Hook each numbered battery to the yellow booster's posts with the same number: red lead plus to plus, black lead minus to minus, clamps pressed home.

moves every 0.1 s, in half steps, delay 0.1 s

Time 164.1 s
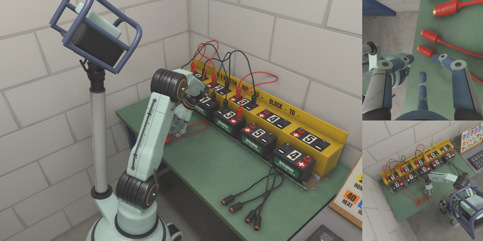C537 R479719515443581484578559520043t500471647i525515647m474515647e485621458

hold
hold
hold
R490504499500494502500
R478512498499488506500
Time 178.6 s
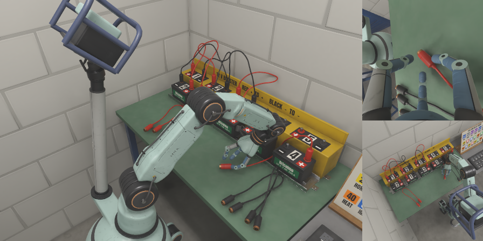C537 R544728466436577502577564498044t500470647i526515647m475515647e516632440

R494528499
R496524500t500506500i495497500m505497500
R498514500t500512500i490494500m510494500
R500508500t500513500i490495501m510495501
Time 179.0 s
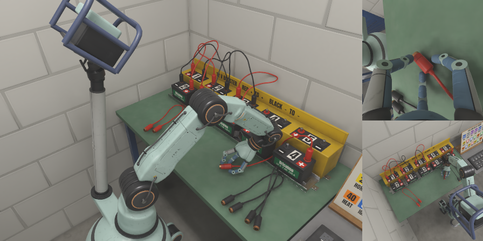C537 R543733466436577502577564498033t500476647i522511646m479511646e517633440

R500506500t500512499i490496500m510496500
Rt500506497i496499498m505499498
R500508500t500507496i494498496m506498496
hold
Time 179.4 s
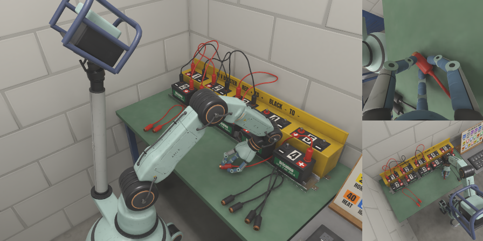C537 R543733466436577502577564498026t500478648i519509647m482509647e518634440

R500508500
Rt500509496i494498497m507498497
hold
hold
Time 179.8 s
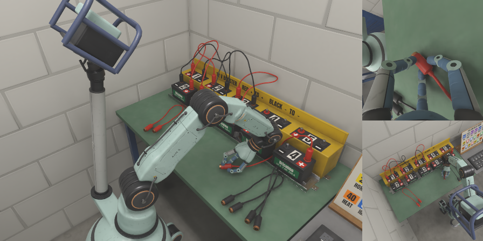C537 R543733466436576502576564498026t500477647i518508646m482508646e518634440

hold
R504486502499498492500
R508464499499498486500
R522442480500492474500i492496497m508495496
R538430455501484466500i490495495m509494495
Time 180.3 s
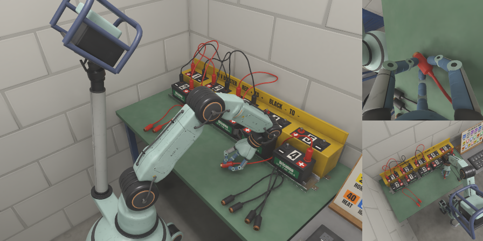C537 R547724463447585499585553502021t500484644i518508645m482507646e512627438

R553436433501474464500t500505498i489496495m511496495
R564450418503464468500i488497495m512497495
R566460416505458472500t500504499i488497495m513497495
R564462420507454473500t500503499i487496494m513497494
